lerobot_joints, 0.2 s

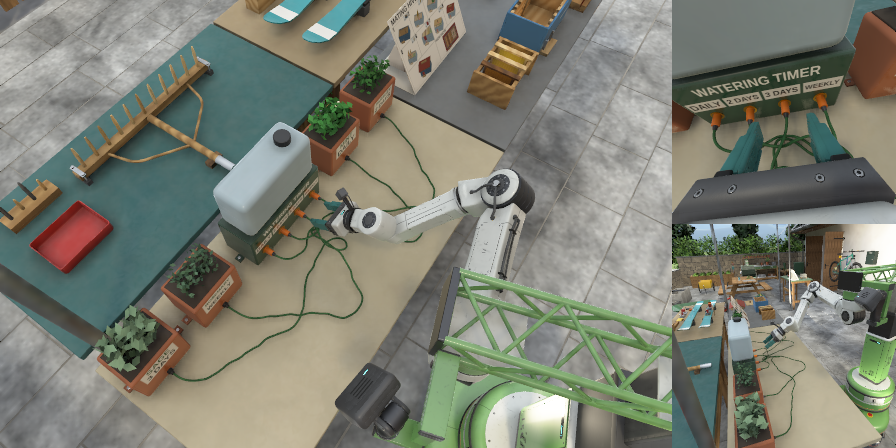R joints 98 108 -130 124 -7 -30 -65, 759 -345 131, 78 -24 -58, -29 -96 0, 60. Torso joints 386. Base. Camera 504 325 1386, 14 -46 -88, -95 -31 0
{"j1.pos": 98.1, "j2.pos": 108.2, "j3.pos": -129.6, "j4.pos": 123.6, "j5.pos": -6.7, "j6.pos": -30.1, "j7.pos": -64.7, "grip.pos": 63, "t1.pos": 385.9, "forward.pos": 0.0, "left.pos": 0.0, "turn_left.pos": 0.0}

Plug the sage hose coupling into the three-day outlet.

{"j1.pos": 98.6, "j2.pos": 108.8, "j3.pos": -129.4, "j4.pos": 124.3, "j5.pos": -6.6, "j6.pos": -30.0, "j7.pos": -64.6, "grip.pos": 63, "t1.pos": 385.9, "forward.pos": -0.1, "left.pos": 0.0, "turn_left.pos": 0.0}
